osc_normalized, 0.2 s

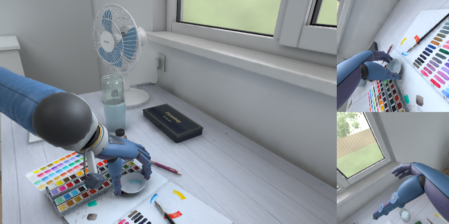R 662 -104 469, 70 55 -45, 62 -79 0, 116, tips 15 -27 139, 23 111 142, 6 111 142, -11 111 137. L 645 221 31, -6 14 -99, -99 -16 3, 62, tips 16 -39 147, 24 -116 140, 6 -117 145, -15 -148 125. Camera 516 -170 421, 50 75 -44, 84 -54 2

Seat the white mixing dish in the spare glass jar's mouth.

[0.000, 0.000, 0.000, 0.000, 0.000, 0.000, -1.00, 0.000, 0.000, 0.000, 0.000, 0.000, 0.000, 0.000, 0.000, 0.000, 0.000, 0.000, 0.000, 0.000, 0.000, 0.000, 0.000, 0.000, 0.000, 0.19, 0.003, -0.007, -0.002, 0.000, 0.000, 0.000, 0.000, 0.017, 0.000, 0.000, 0.000, 0.000]
